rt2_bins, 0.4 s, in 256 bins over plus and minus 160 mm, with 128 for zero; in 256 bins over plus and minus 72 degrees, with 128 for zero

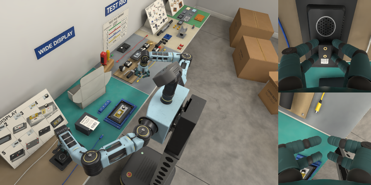R 382 -380 130, 0 0 -100, -88 -48 0, 9, tips 19 -13 109, 19 13 109, -19 13 109, -19 -13 109. L 475 403 42, 0 0 -100, 100 -4 0, 26, tips 19 23 130, 19 -20 129, -19 -20 131, -19 22 131. Base. Camera -96 766 1299, 26 -62 -74, -86 -49 11

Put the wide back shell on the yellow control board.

0 128 128 128 128 128 128 233 128 128 128 128 128 128 128 128 128 128 128 128 128 127 131 128 128 128 233 128 128 129 128 127 128 128 128 128 128 128 128 128 128 128
